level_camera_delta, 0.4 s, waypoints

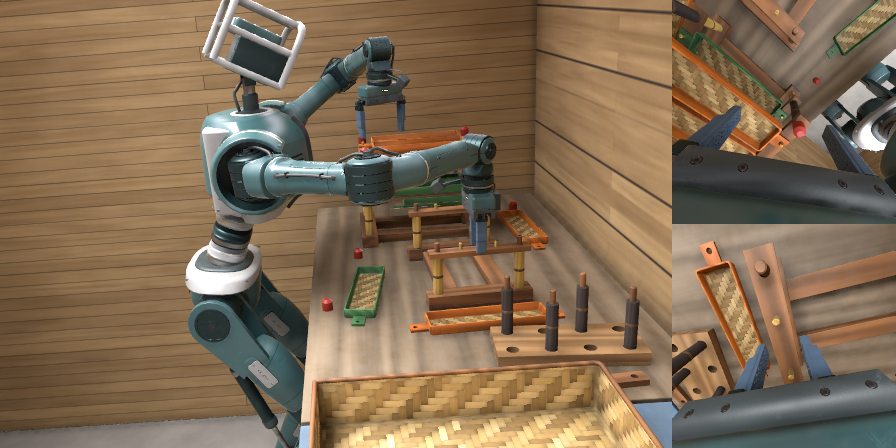R 268 538 1418, 0 100 1, -4 -1 100, 44. L 95 354 1826, 0 100 1, -87 0 -49, 110. Base. Camera 1478, -2 31 95, 100 8 0

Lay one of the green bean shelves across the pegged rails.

R473466517500480500484 L500500500 B500500500
